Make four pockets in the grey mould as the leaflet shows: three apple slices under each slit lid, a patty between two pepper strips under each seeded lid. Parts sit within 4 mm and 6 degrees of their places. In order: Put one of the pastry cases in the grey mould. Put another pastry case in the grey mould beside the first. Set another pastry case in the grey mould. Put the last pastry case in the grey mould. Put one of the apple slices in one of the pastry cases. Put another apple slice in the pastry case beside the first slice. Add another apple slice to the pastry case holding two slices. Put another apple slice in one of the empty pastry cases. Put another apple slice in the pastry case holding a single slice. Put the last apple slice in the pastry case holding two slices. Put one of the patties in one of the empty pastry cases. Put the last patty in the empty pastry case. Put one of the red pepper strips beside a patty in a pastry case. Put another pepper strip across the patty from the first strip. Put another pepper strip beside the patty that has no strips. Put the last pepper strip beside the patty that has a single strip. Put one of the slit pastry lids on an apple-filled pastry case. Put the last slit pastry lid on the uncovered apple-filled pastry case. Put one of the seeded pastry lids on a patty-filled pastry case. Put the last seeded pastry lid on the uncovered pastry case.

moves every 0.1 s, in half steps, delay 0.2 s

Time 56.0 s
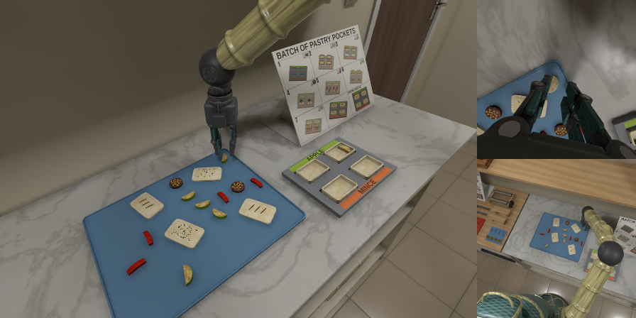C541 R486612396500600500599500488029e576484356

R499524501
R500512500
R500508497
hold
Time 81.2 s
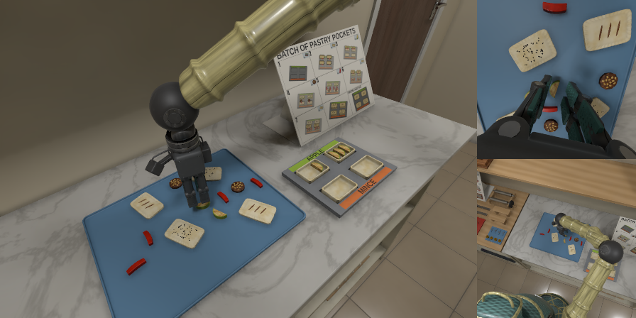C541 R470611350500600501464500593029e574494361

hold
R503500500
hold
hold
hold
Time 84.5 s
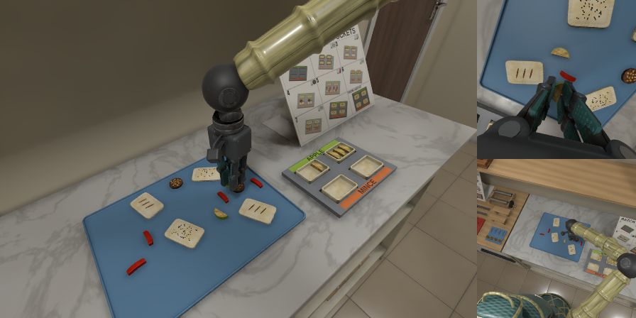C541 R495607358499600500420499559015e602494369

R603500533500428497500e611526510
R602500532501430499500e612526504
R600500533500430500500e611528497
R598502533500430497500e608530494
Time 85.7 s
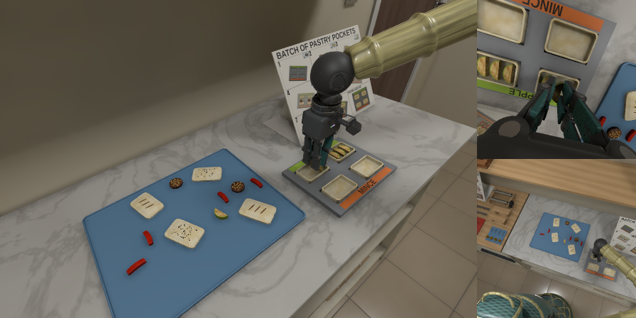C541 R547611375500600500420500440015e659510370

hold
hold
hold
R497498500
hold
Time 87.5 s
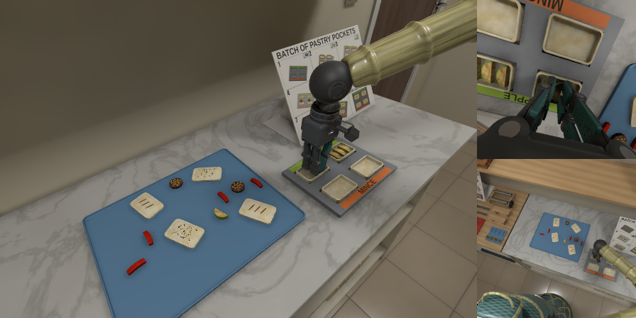C541 R547615375500600500420500440015e658511371

hold
hold
R500488500
R499474499
R482468489500498500500e492488500
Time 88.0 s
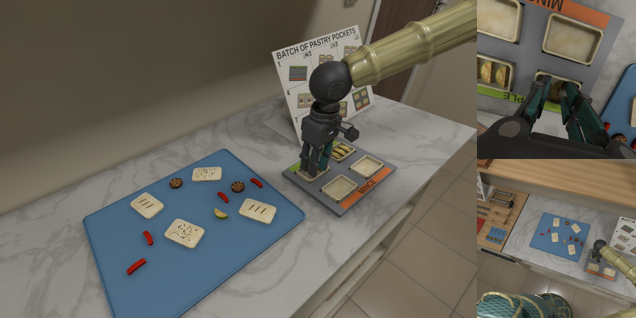C541 R547615375500600500420500440029e658511371

R456472475500494500500e463484507
R428482463501488499500e429478514
R409490453501484499500e404478517
R400494450500484500500e395480515
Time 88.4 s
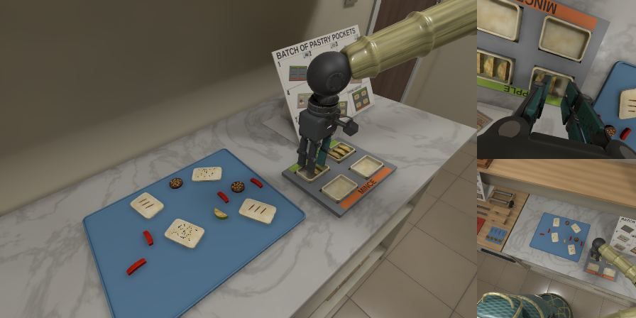C541 R542610373500600500421500439029e655508371

R399496448499484501500e390484510
R401500447499482501500e392490506
R398500447500482500500e389494503
R399500449501484501500e391498499
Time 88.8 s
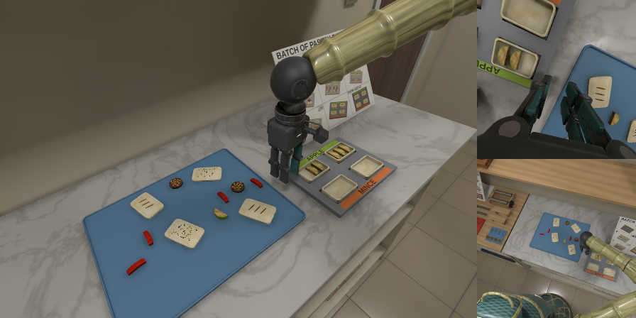C541 R522608363500600500429500430029e632504374

R399498449500484503500e394498494
R403502447499482501500e397504491
R406506450500482500500e401508490
R421510461501486501500e417510489
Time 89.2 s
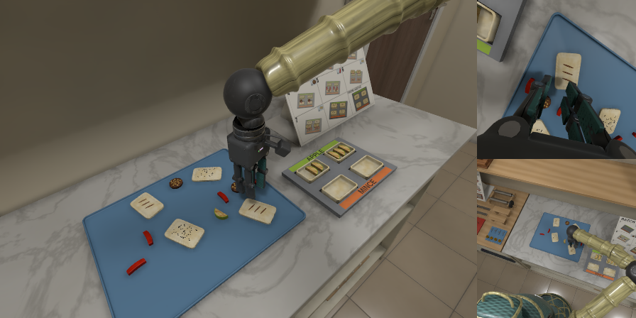C541 R500608351500600500438500421029e608503374

R443516470500490503500e441512492
R468514483e469508496
Re489506499
hold
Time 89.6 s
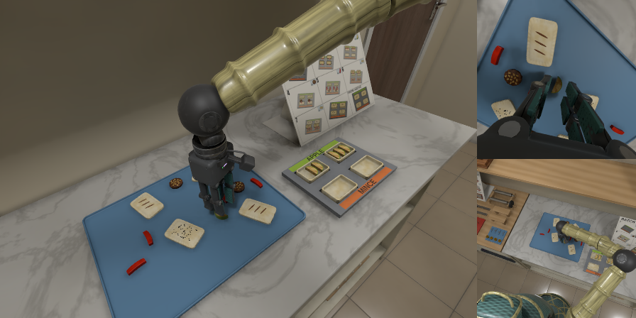C541 R483610342501600500448501415029e590505371

hold
hold
hold
hold
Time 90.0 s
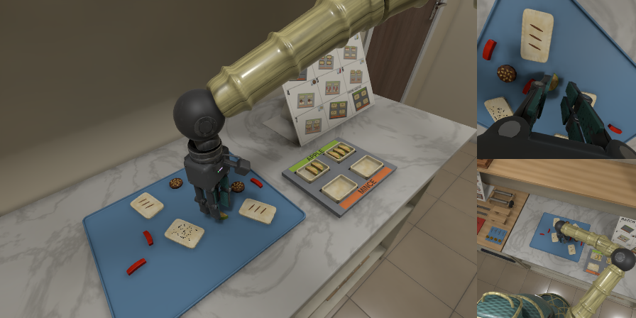C541 R482611342500600500448500415029e588505371

hold
R501500501
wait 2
R500502500
R504516502500510500500
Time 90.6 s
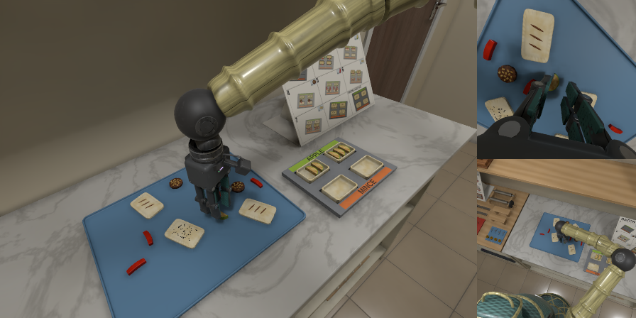C541 R482611342500600500448500415029e589505371

R508532503500518500500
R507534502500514500500
R503526500500506500500
R500516500
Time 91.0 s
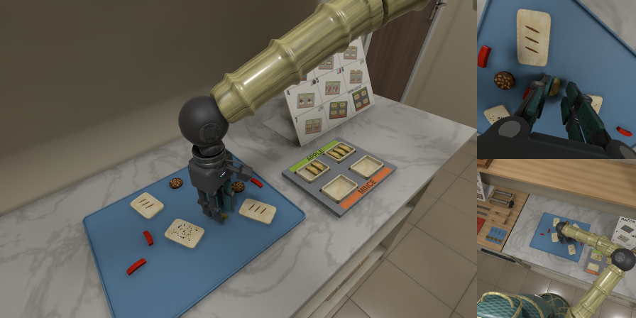C541 R483616342500600500441500419029e588506371

R500508500e497512503
hold
hold
hold
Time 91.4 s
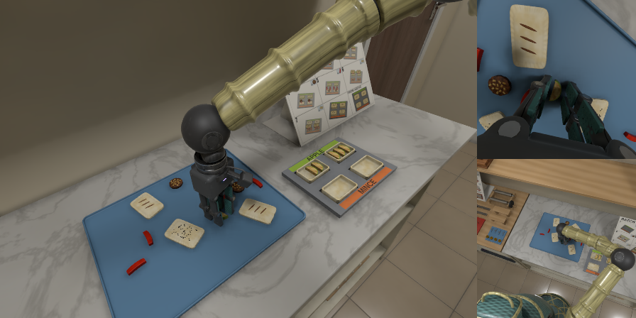C541 R483619342500600500440500420029e587508372

hold
hold
R500500500500502500485
hold
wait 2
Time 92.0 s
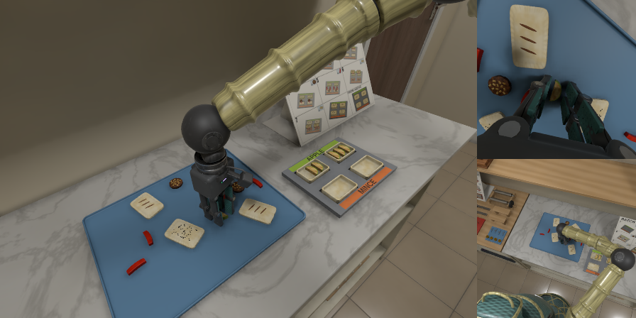C541 R483619343500600500440500420028e588508372

R500490500
R500468500
R504456502500510500500
R513460505500530500500e520474495
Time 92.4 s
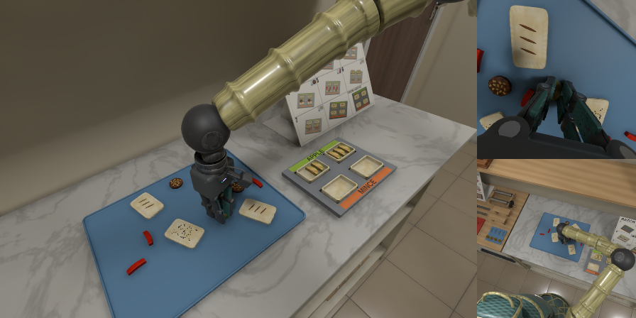C541 R483618343500600500439500420015e588508372

R525470510500552500500e529474496
R537476517500570500500e538468495
R546480523500580500500e544466495
R550484525499584499500e546466494
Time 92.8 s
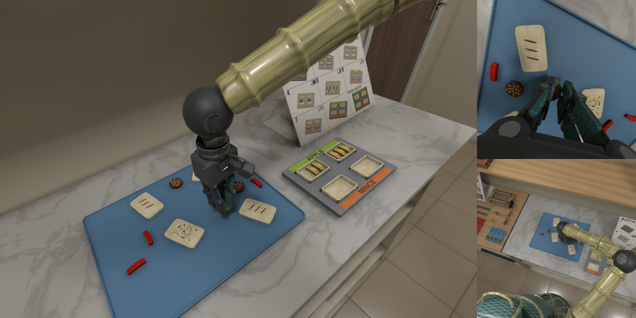C541 R486610344500600500424500435015e592502371

R551492524499584499500e543470494
R551496526500582500500e541472492
R550498525500582500500e541472492
R551500524499582499500e541474492
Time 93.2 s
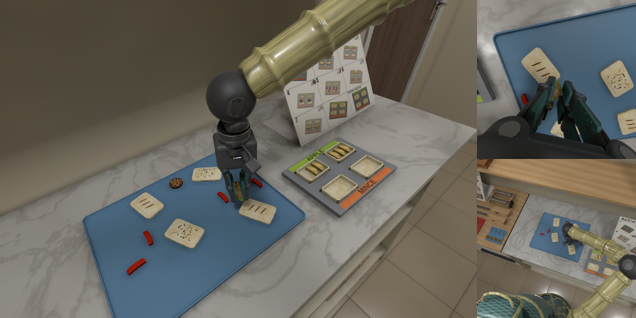C541 R497607349500600500400500491015e602495370

R550500525499582499500e540474491
R551500526499582499500e540474488
R551498526500584500500e539474486
R551498524500584500500e536472486
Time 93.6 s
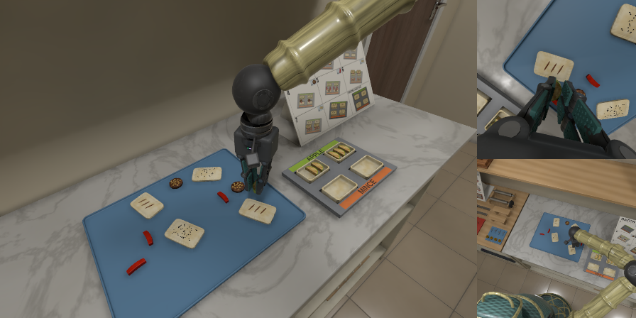C541 R508607355500600500414500551015e611489368

R551500524499582499500e535472485
R550500525499582499500e533474483
R550500525501582499500e533474483
R550498525501582499500
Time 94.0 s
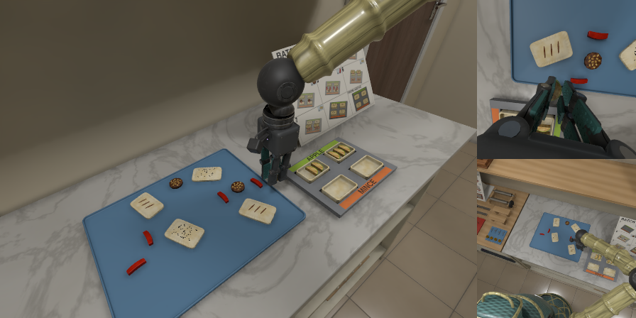C541 R519607360499600500460500592015e620484365

R553500525499582499500
R550504525499584499500e526474481
R550508525500584500500e522478483
R546510523500582500500e514476482
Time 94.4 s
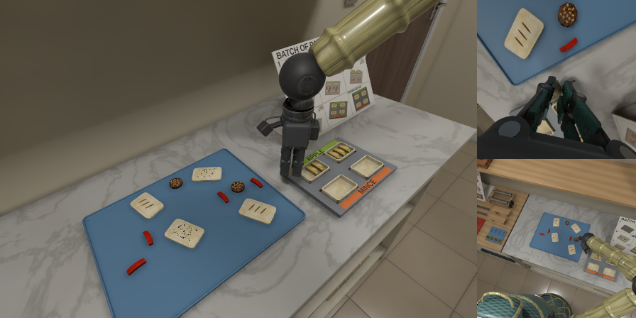C541 R530607366500600500521500598015e627478361

R537512517500570500500e504478483
R526514511500548497500e495486491
R514512506500526497500
R506506503500512500500
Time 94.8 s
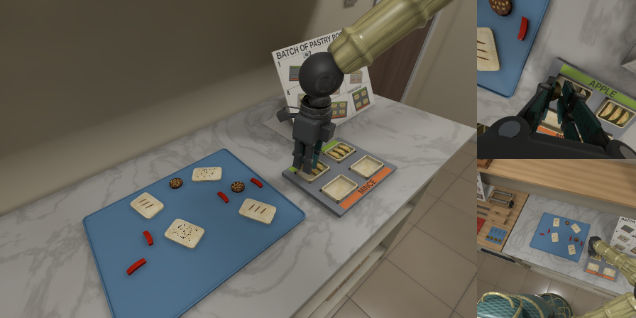C541 R540609371499600500572501569015e631473357

hold
hold
hold
hold
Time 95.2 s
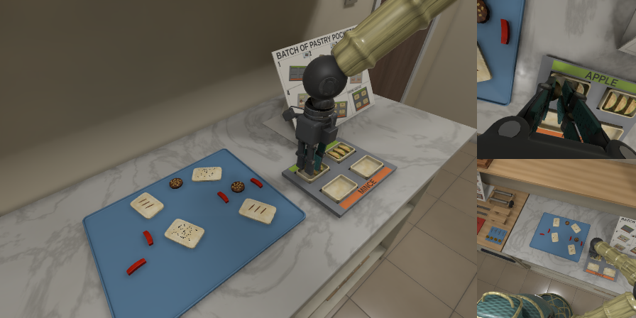C541 R542611372500600500581500559015e630472357

hold
R499500499
hold
R497500500
hold
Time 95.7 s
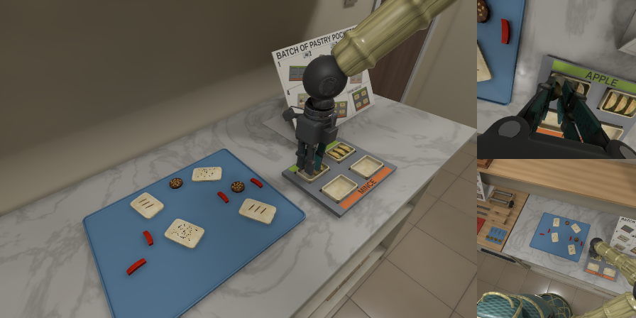C541 R542611372500600500580500559015e630472357

hold
R499510499
R499520499
R499522499
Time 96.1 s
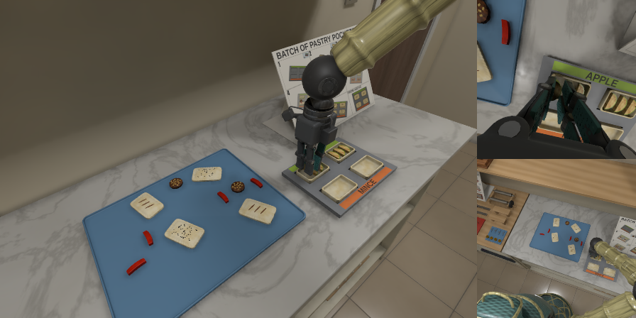C541 R542611372500600500580500560015e630472357

R500514500
hold
hold
hold
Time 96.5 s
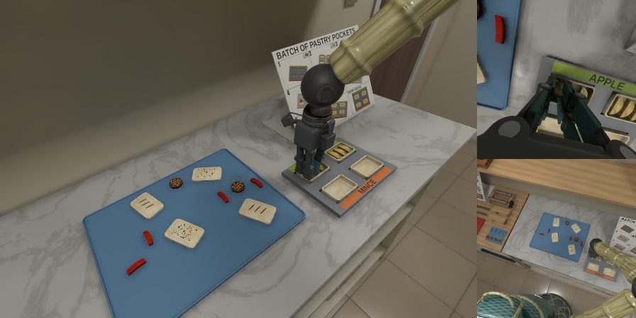C541 R542615372500600500580500559015e627473358

R499500499500500500535
hold
hold
hold
hold
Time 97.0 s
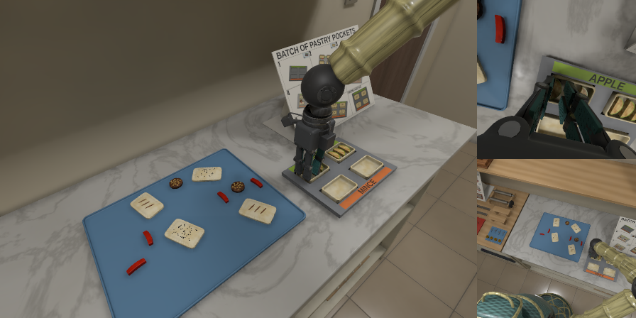C541 R542615372500600500580500559031e627474358

hold
R500492500
R500476500
R485468498e505492493
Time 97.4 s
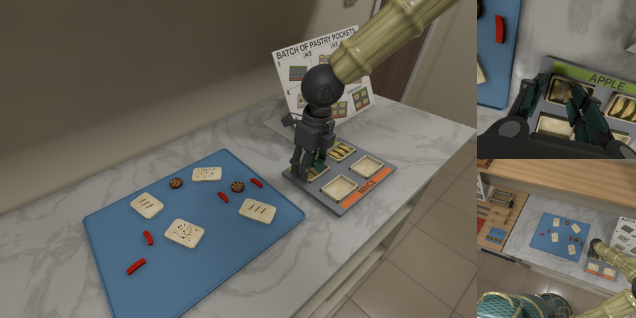C541 R542615372500600500580500560050e627474358

R455472492e476494497
R425482489e442498501
R404490487e418502502
R395494485e408508503
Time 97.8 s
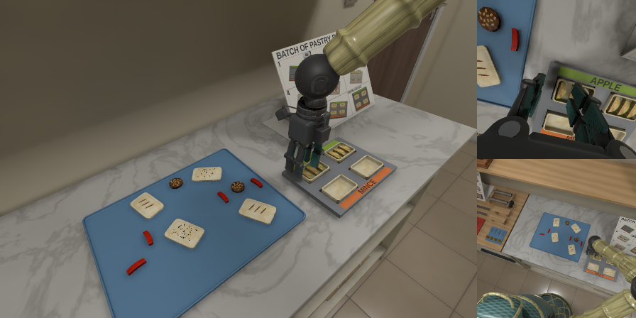C541 R535609371500600500580500560050e626472357

R392498485e406512501
R395502485e408516500
R397506485e412518499
R413510487e424520499
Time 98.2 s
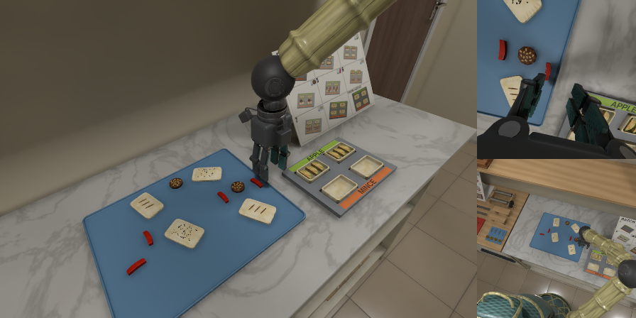C541 R513609368500600500580500559050e607473357

R438516491e443520500
R463514495
R486506499
hold
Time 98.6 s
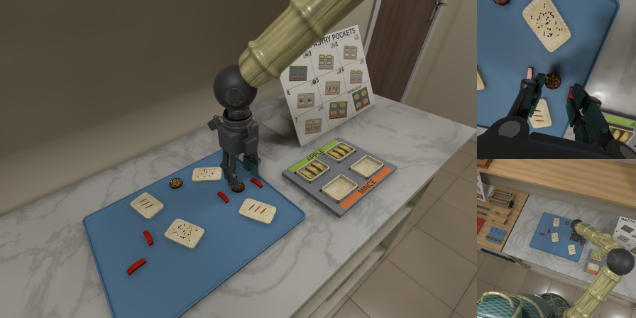C541 R496611366501600500580500559050e590477357

hold
R500500500
R499504499
R496518498
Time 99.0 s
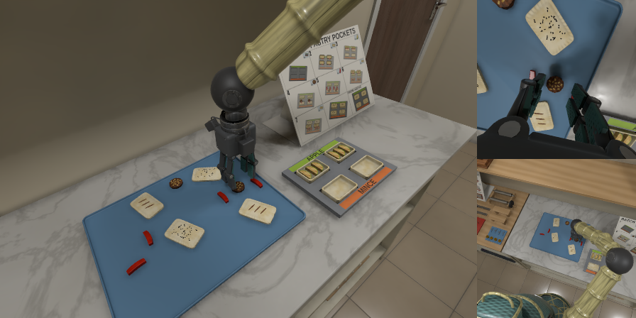C541 R495612365500600500580500560050e589478357

R494532497
R494534497
R497524500
R500514500
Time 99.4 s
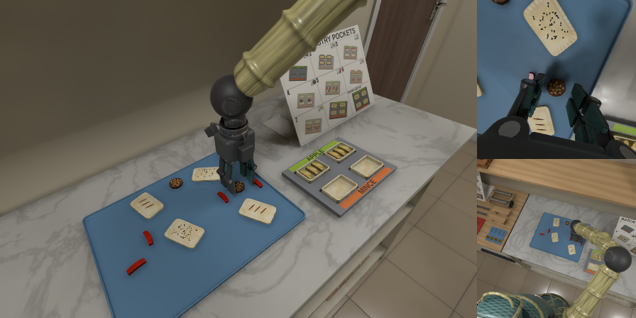C541 R494616365500600500580500560050e586480357

R500508500
hold
R499502499
hold
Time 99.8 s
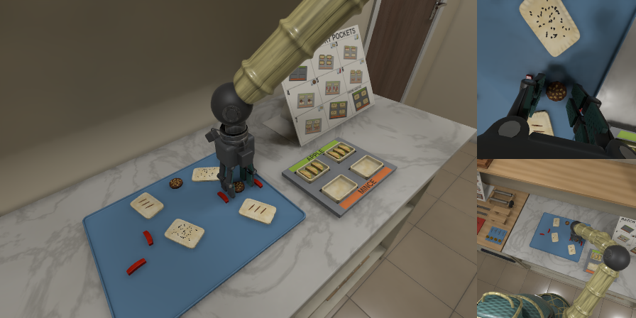C541 R494619365500600500580500560050e584481358

hold
R500498500500500500482
hold
R500500500
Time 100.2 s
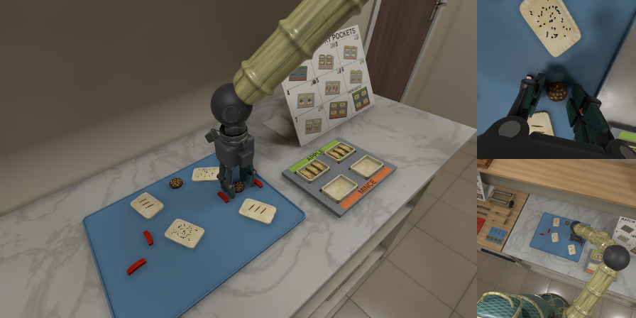C541 R494620365500600500580500560050e584481358

hold
R500496500e504504504
R500480500500500500496e513496502
R503460500e522482494
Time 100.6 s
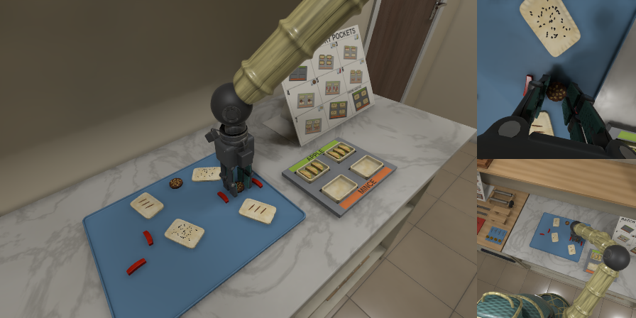C541 R494619365500600500580500560034e584481358

R523450501e539472492
R547452504e557470494
R576466509e575472499
R596480513e588476501
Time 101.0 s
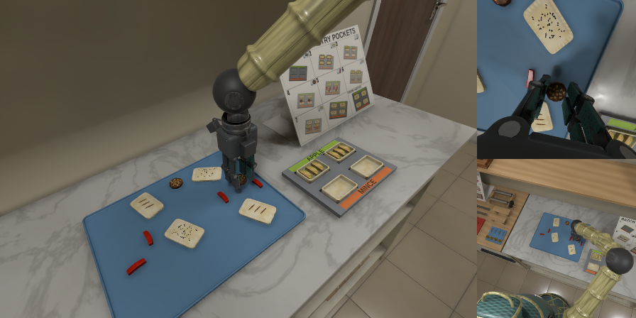C541 R497611365500600500580500559034e589478357

R604492513e593482502
R606498512e592488500
R607500514e592490497
R607500514e595492495
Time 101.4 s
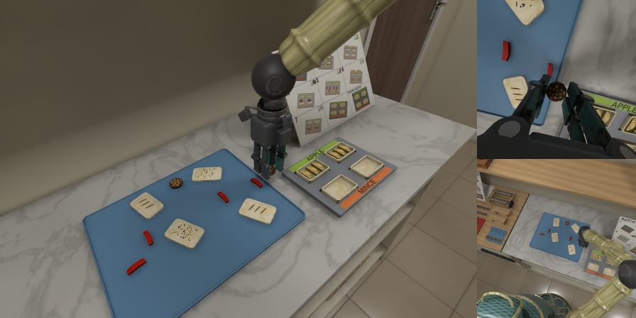C541 R518607368499600500580501560034e608473357

R607500514e595496492
R607500514e595498489
R606498512e598502486
R606500512e598504483
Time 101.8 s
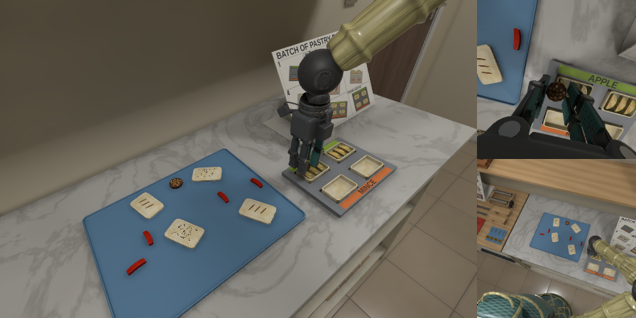C541 R541607371499600500580501559034e629471356

R607500514e600508479
R605500515e602512475
R603504515e596516472
R596510513e585518474
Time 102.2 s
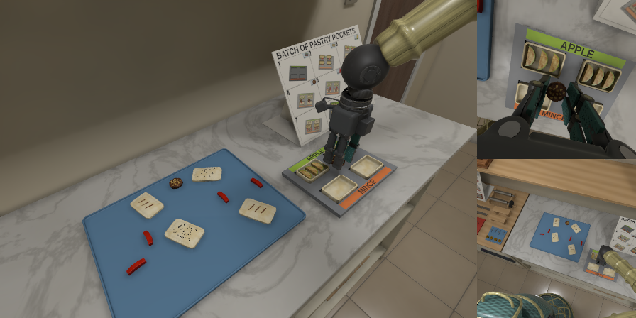C541 R564607374499600500580501560034e652472352

R573514509e560516483
R549518507e533512492
R522512504e510504496
R507504502e501500499
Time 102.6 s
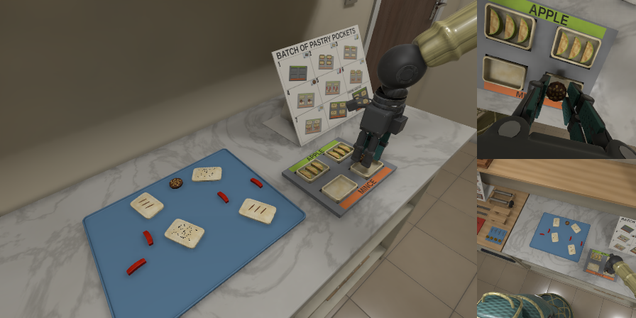C541 R582610376499600500580501560034e671476347

Re497498500
hold
R499502499
R499510499
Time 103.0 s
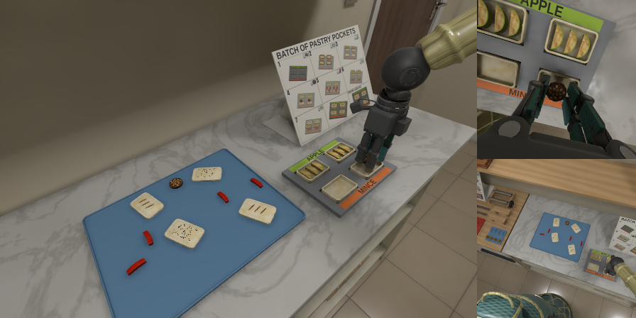C541 R584611377500600500580500559034e673477346

R499518501
R499518501
R500512500e495508507
R500506497e501506504
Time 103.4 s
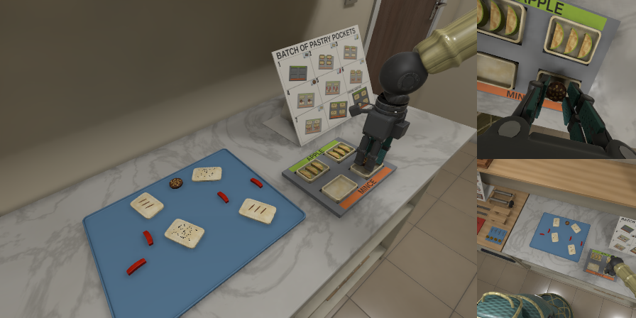C541 R584614377500600500580500560034e671477348

Re499502501
hold
hold
R500498500500500500516
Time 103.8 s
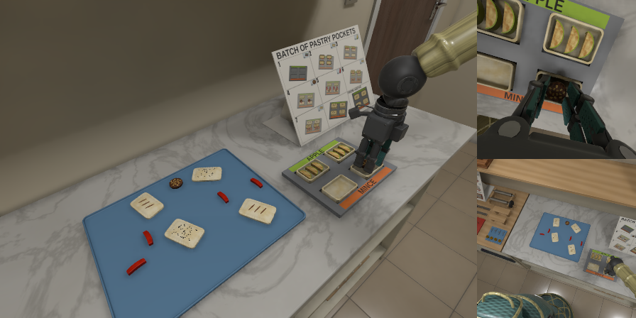C541 R584615377500600500580500559034e671478348

hold
hold
R499500499
R499498499
